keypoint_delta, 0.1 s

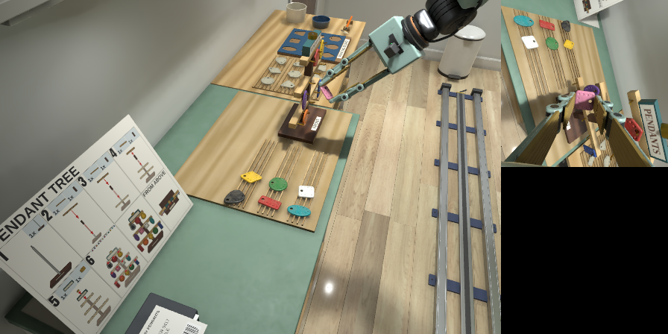R 235 582 956, -67 72 17, -51 -61 61, 43. Base. Camera 1656, 0 68 73, 100 0 0

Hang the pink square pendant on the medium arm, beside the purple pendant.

R516513516482485523489477503 B500500500
